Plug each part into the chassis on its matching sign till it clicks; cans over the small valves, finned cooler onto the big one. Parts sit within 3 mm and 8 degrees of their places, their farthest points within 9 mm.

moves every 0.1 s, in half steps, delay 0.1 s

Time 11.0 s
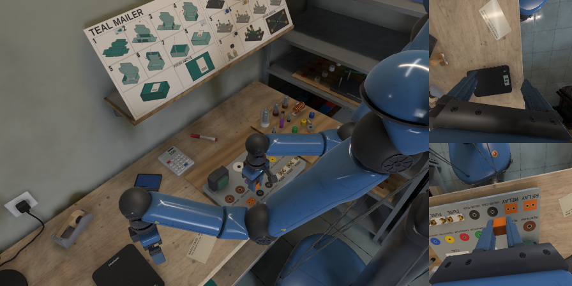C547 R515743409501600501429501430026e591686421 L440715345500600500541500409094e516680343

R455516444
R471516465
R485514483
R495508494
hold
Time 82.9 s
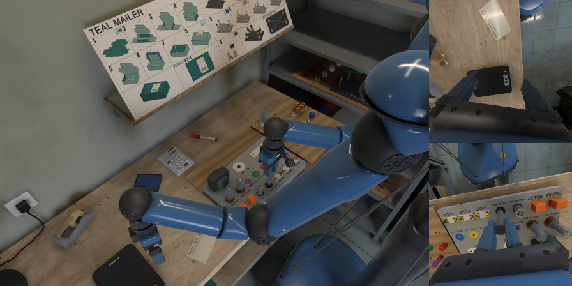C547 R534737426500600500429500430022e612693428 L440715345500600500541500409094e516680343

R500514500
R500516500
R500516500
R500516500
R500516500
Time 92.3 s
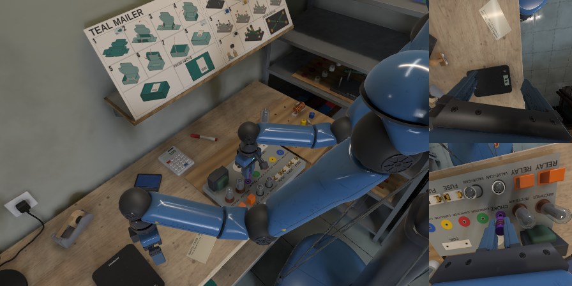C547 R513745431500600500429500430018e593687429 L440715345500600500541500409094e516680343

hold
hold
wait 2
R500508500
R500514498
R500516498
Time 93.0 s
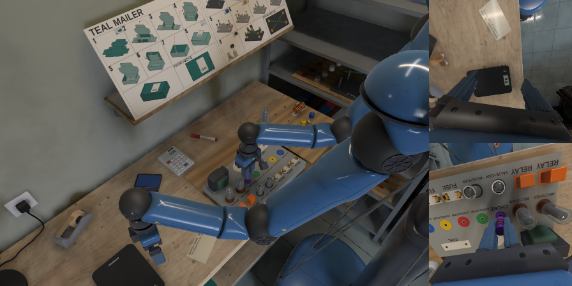C547 R513747431500600500429500430018e593687429 L440715345500600500541500409094e516680343

R500514500
R500514500
R502514500
R502516500
R500520500
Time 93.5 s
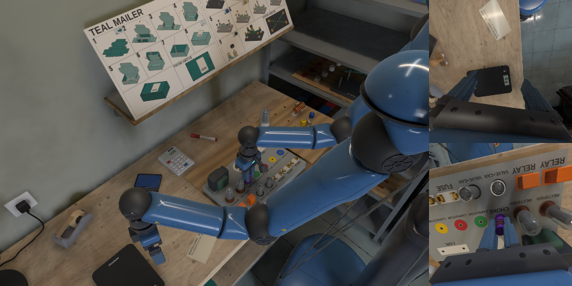C547 R513751431500600500429500430018e593687429 L440715345500600500541500409094e516680343

R500518500
R500522500
R500528500
R500532500500500500500
hold
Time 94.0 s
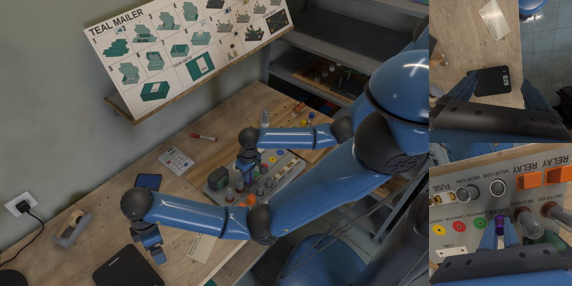C547 R513752431500600500429500430018e592687429 L441714345500600500541500409094e516680343

hold
R502538500
R502542500
R500542500
hold
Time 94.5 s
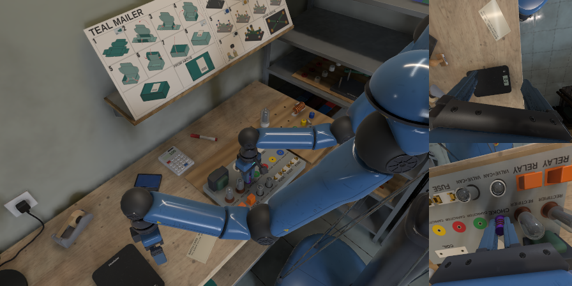C547 R513752431500600500429500430018e591687429 L441714345500600500541500409094e516680343

hold
hold
R500522500500500500510
R500504500500500500511
R500500500
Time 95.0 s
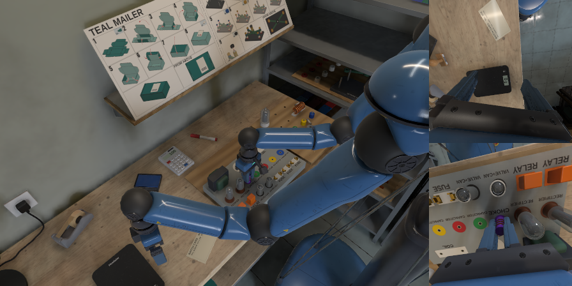C547 R513752431501600500429500430025e592687429 L440715345500600500541500409094e516680342

hold
hold
R504494498
R502484500
R500472500
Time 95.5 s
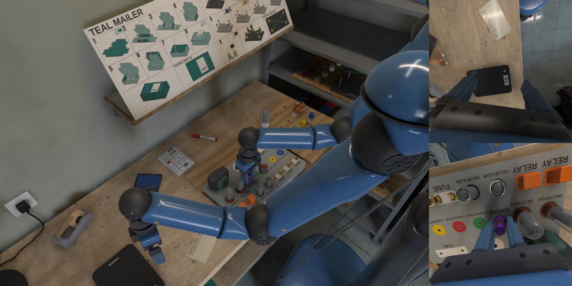C547 R513751431500600500429500430029e593687429 L440715345500600500541500409094e516680343

R498456502
R499446506
R508452527
R518464554500500500532
R527470583
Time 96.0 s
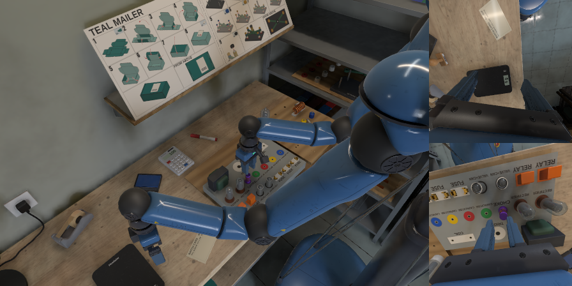C547 R515739437500600500429500430029e594688431 L439715345500600500541500409094e516680343

R532474603
R533480613
R533484615
R533484613
R533486613
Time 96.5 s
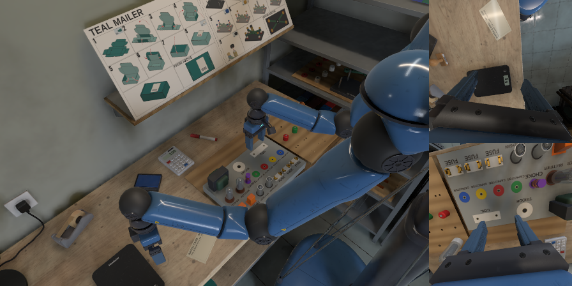C547 R524733467500600499429499430061e598688440 L440715345500600500541500409094e516680343

R533488613
R535490615
R535494615
R533496613
R531498607
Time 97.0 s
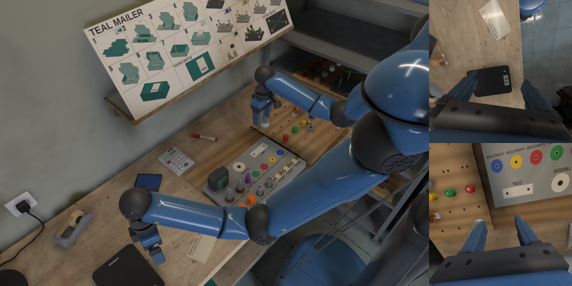C547 R533731499500600499429499430061e596685452 L440715345500600500541500409094e516680343

R528502599
R523506580
R517510562
R511512537
R507512517
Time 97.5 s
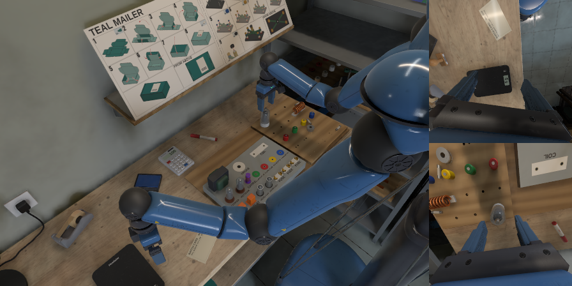C547 R539733519500600499429500430061e595681463 L440715345500600500541500409094e516680343

R501506506
hold
R500500500
hold
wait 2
R500516500
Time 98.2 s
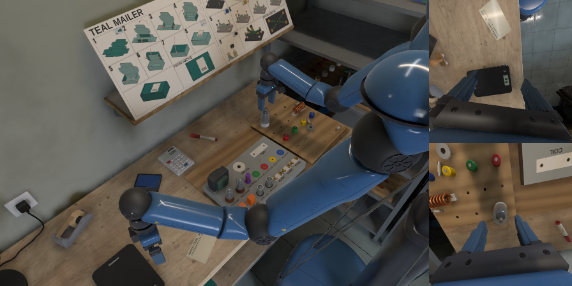C547 R539734520500600500429500430061e595681463 L440715345500600500541500409094e516680343

R500532500
R500542500
R500548500
R500548500
R500544500500500500493
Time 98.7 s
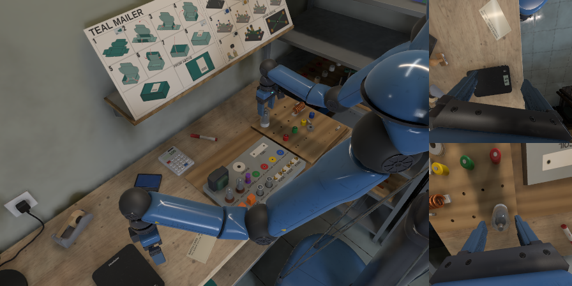C547 R539744520500600500429500430061e595681463 L440715345500600500541500409094e516680343

R500534500
R500522500
R500510500
hold
hold
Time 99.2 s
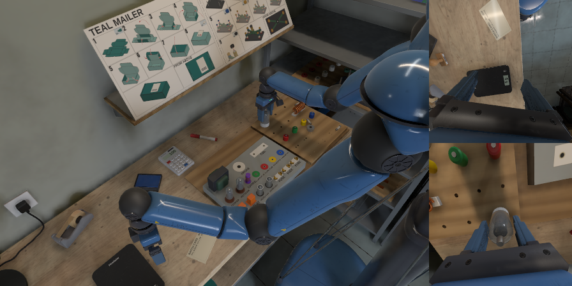C547 R539751520500600500429500430054e594680464 L440715345500600500541500409094e516680343

R502500498500500500460
R502500498500500500460
R500500500500500500490
R500500500500500500490
R500500500500500500490
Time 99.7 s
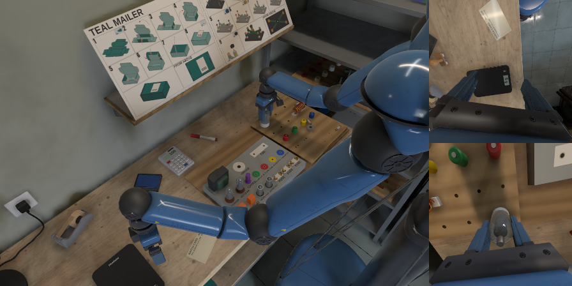C547 R539751520500600500429500430044e594680464 L440715345500600500541500409094e516680343

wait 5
R500486500
R498472498
R491460483
R483454464
R469454437
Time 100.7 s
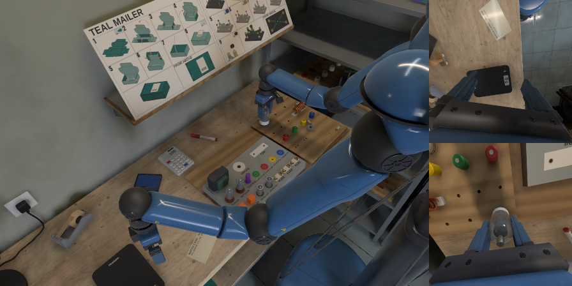C547 R537743516500600500429500430044e595682461 L440715345500600500541500409094e516680343

R459460410
R452468398500500500500
R449476393
R445482391
R447488389
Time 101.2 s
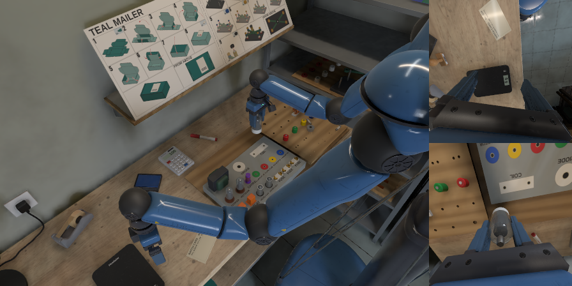C547 R524735489500600500429501430044e592685449 L440715345500600500541500409094e516680343

R447492389
R447494391
R451498396
R454504404
R460510422
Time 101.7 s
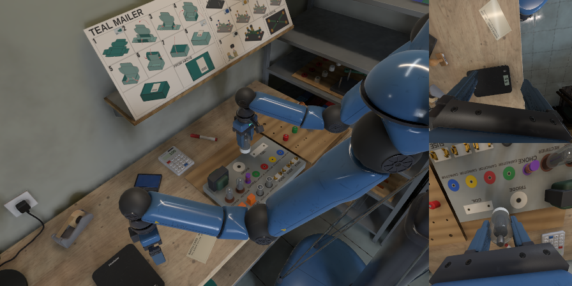C547 R510735459501600500429501430044e586684439 L440715345500600500541500409094e516680343

R471512441
R483514464
R491514483
R499506494
R500500498
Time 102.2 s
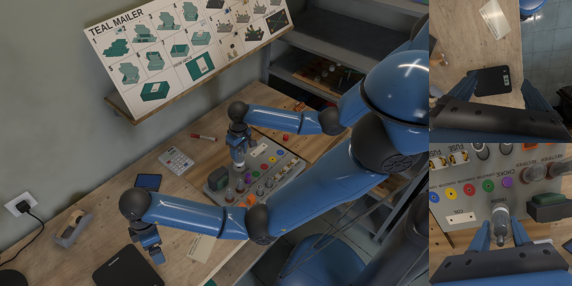C547 R505738450500600500429500430044e583682436 L440715345500600500541500409094e516680343

hold
hold
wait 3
R502506502
R502514502
R502516500
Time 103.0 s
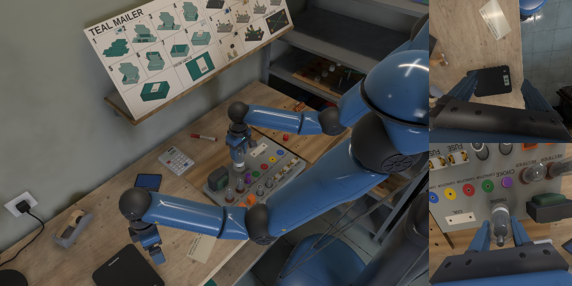C547 R505740450500600500429500430044e584682436 L440715345500600500541500409094e516680343

R500514500
R500512500
R500512500
R500514500
R502518500
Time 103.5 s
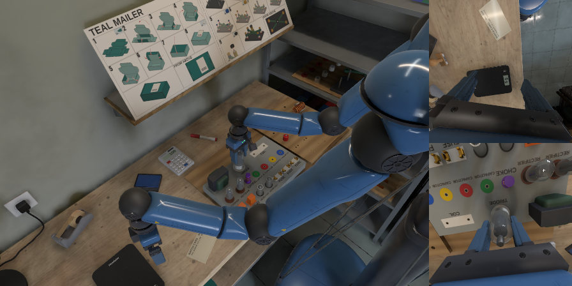C547 R505744450500600500429500430044e583682437 L440715345500600500541500409094e516680343

R500516500
R500520500
R500524500
R502528500
hold
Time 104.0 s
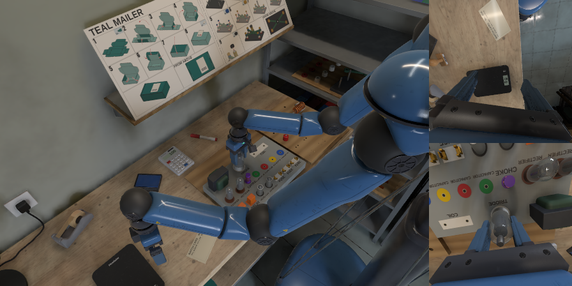C547 R505745450500600500429500430044e582682437 L440715345500600500541500409094e516680343

hold
R502514502500500500510
R502502502500500500512
R500500500
R500500500
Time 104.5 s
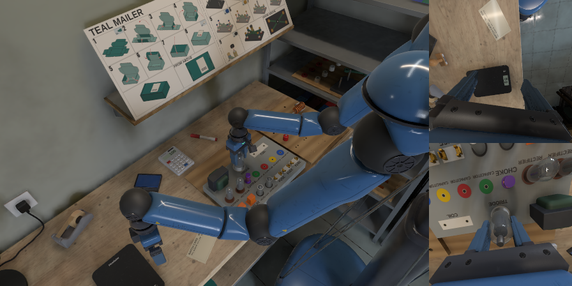C547 R505745450500600500429500430045e584683436 L440715345500600500541500409094e516680343

hold
R502496500
R502482500
R500466500
R500446500
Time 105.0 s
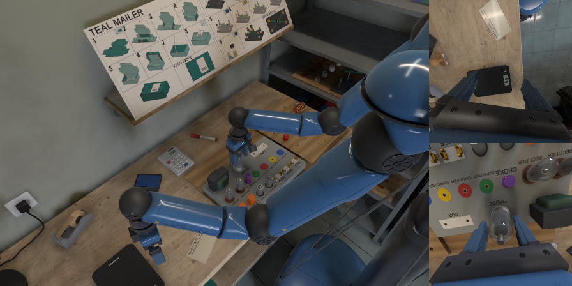C547 R505743450500600500429500430056e584682437 L440715345500600500541500409094e516680343

R504432502
R515438509500502500500
R533454519500504500494
R559472537500506500500
R580486553500508500500
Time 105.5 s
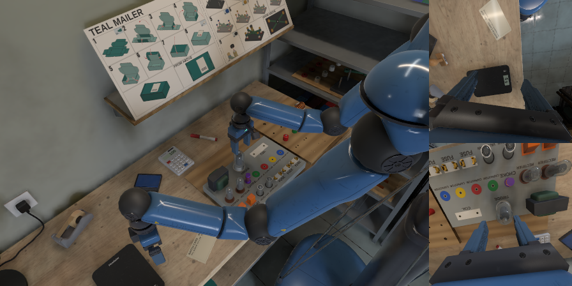C547 R510728454500600500427500431056e589685438 L439715345500600500541500409094e516680343

R595500564500510498500
R603512569500512498500
R607522569500512500500
R605528569500512500500
R605530569500512498500
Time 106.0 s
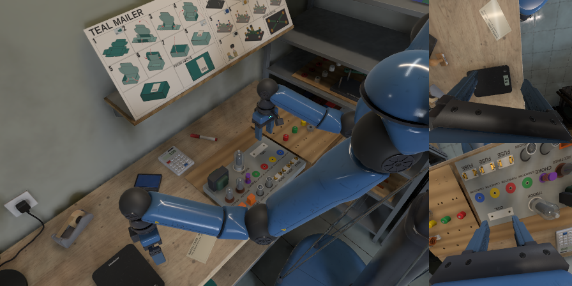C547 R537730472499600499421499439050e609692438 L440715345500600500541500409094e516680343

R605534569502512498500
R603538569502512498500
R601540569500512498500
R601542569500512500500
R601544567502512500500
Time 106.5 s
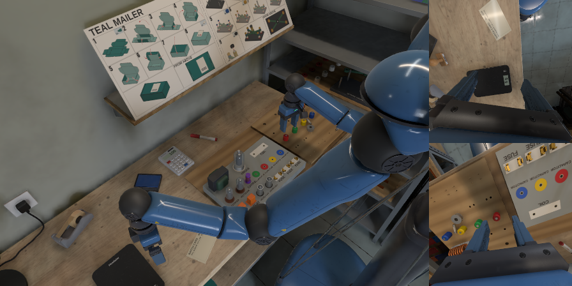C547 R565740490500600499414499449050e622694435 L440715345500600500541500409094e516680343

R595546562502512498500
R587548559502510498500
R572544548502508498500
R555538537500506498500
R534530523
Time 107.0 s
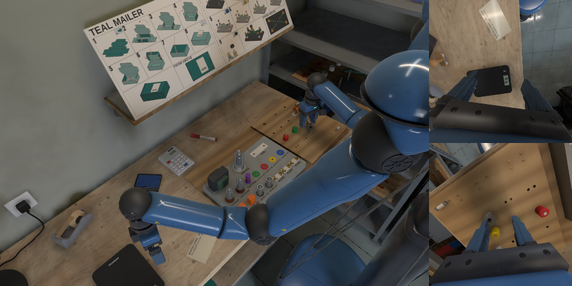C547 R588752505500600499410499457050e625694435 L440715345500600500541500409094e516680343

R517522513502502500500
hold
R502504500
R500500500
hold
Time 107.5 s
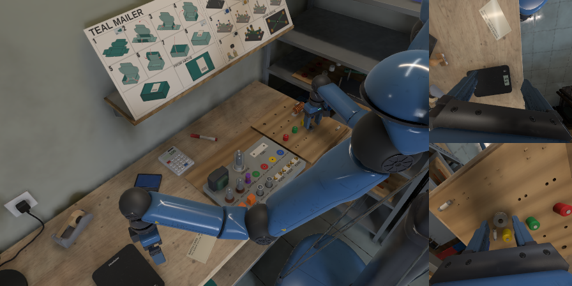C547 R592756508500600500409500458050e625694435 L440715345500600500541500409094e516680343

hold
hold
R500508500
R500516500
R500522500
R498522500
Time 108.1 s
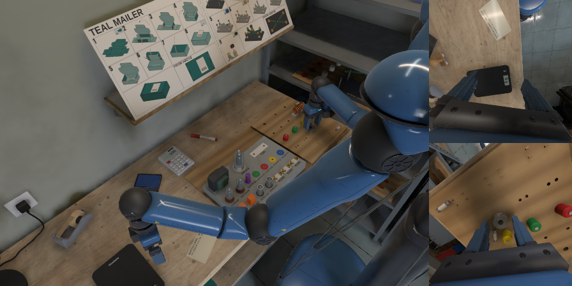C547 R592758508500600500409500458050e625694435 L440715345500600500541500409094e516680343

R498518500
R500514500
hold
hold
R500500500500500500460
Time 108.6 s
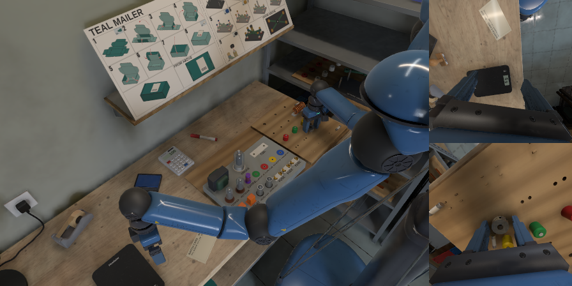C547 R592762508500600500409500458050e625694436 L440715345500600500541500409094e516680343

R500500500500500500460
R500500500500500500460
hold
R500500500500500500465
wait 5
R500486500
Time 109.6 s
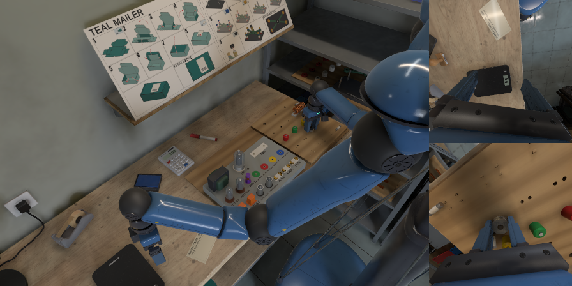C547 R592762508500600500409500458033e625694436 L440715345500600500541500409094e516680343

R494472496
R479456484500498500500
R460444473500494500500
R439440459500492500500
R422442447498492500500
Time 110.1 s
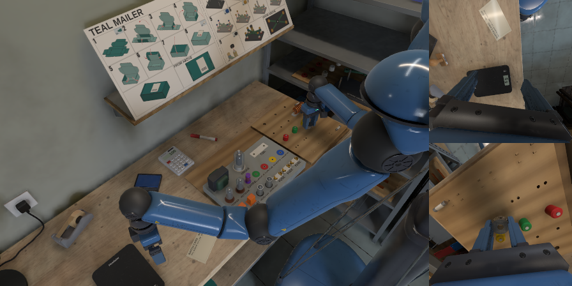C547 R585751504500600501410500456033e625694434 L440715345500600500541500409094e516680343

R411446440498490500500
R407452438498488500500
R403456436498488500500
R403460436500490502500
R401464436500490502500
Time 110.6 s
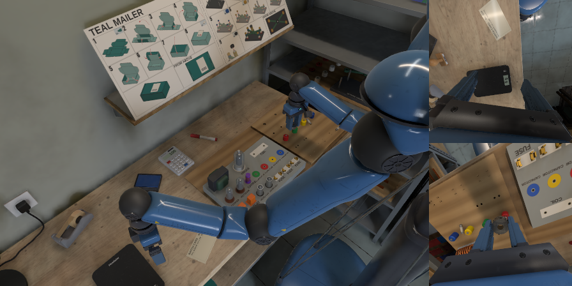C547 R560737487501600500415501447033e619694436 L440715345500600500541500409094e516680343

R399468433498488502500
R399470433498488500500
R399472433500488500500
R397474433498488502500
R397478433498488502500
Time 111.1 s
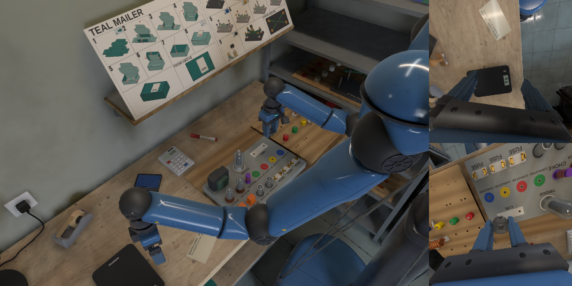C547 R533729469501600501422501438033e602690439 L440715345500600500541500409094e516680343

R403482436500488500500
R411488440500490500500
R426494450500492502500
R443500461500494502500
R464506477498496502500
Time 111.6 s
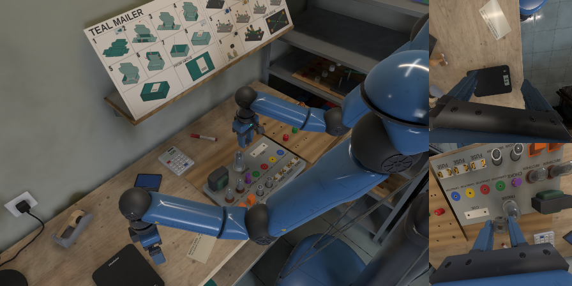C547 R509726453501600501428501431033e584683437 L439715345500600500541500409094e516680343

R483508489
R494506496
hold
hold
hold
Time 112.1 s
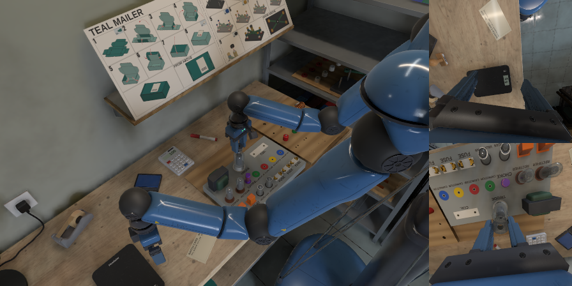C547 R505727450500600500429500430033e583682437 L440715345500600500541500409094e516680343

hold
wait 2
R500508500
R500516500
R500518500
R500518500
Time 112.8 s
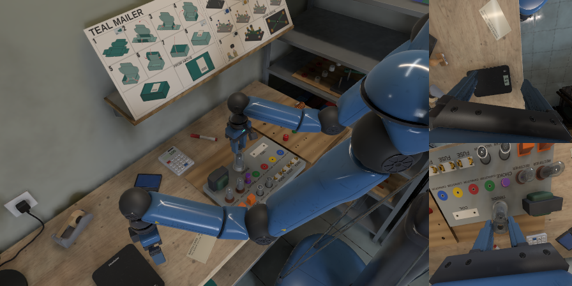C547 R505730450500600500429500430033e583682437 L440715345500600500541500409094e516680343

R500518500
R500520500
R500520500
R502522500
R502528500
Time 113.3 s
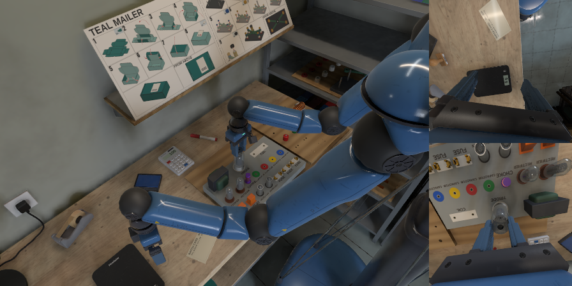C547 R505733450499600500428500430033e583682437 L440715345500600500541500409094e516680343

R500532500500498498500
hold
R502534500
hold
hold
R502536500
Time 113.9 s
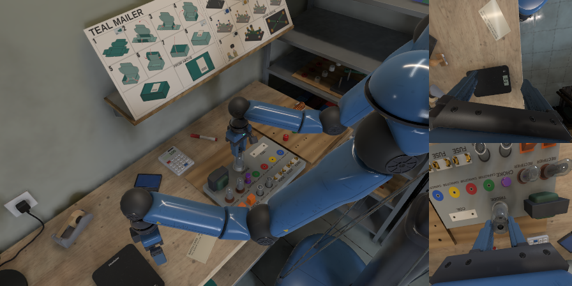C547 R505733450499600501429500430033e583682437 L440715345500600500541500409094e516680343

R502538500
hold
hold
R500520500498500498510
R500504500498500498511
R500500500
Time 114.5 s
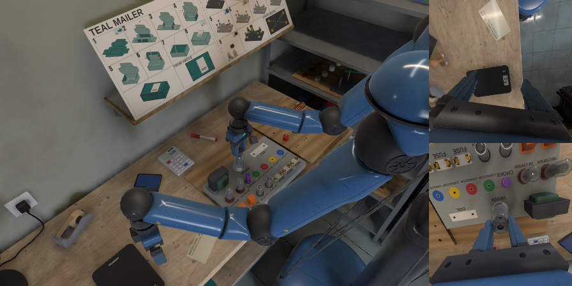C547 R505733450500600500429500430033e583682437 L440715345500600500541500409094e516680343

hold
hold
R502496500
R502482500
R502470500
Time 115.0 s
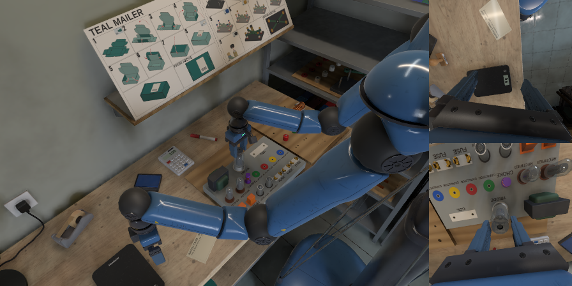C547 R505733450500600500429500430044e583682437 L440715345500600500541500409094e516680343

R507464507
R519464516500500500496
R545482536
R571502558
R590518572
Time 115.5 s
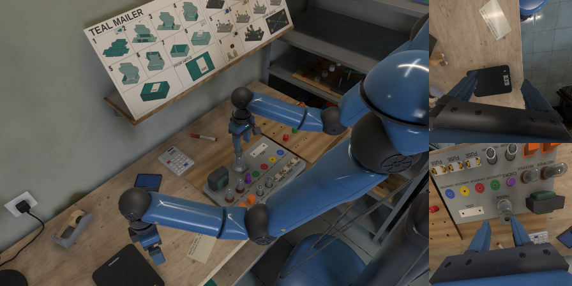C547 R512726456500600500429500430044e590685439 L439715345500600500541500409094e516680343

R596526576
R596530578
R594532576
R592536576
R592538576
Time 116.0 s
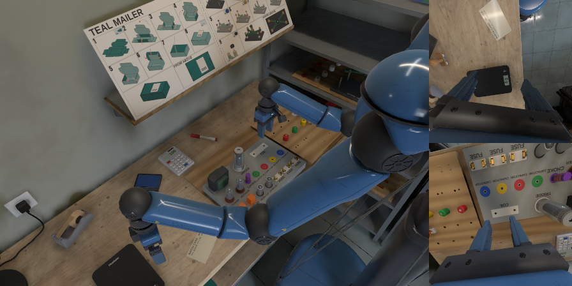C547 R538733477500600499429499430040e608692440 L440715345500600500541500409094e516680343

R594540576
R594542574
R588544572
R581544567
R566540554
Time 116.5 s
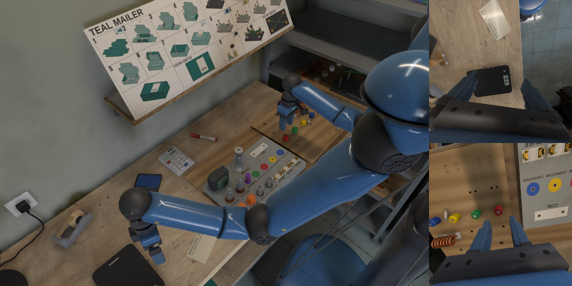C547 R563744497500600499429499430040e618693440 L440715345500600500541500409094e516680343

R549536540
R528530524
R513520513
R506510504
hold
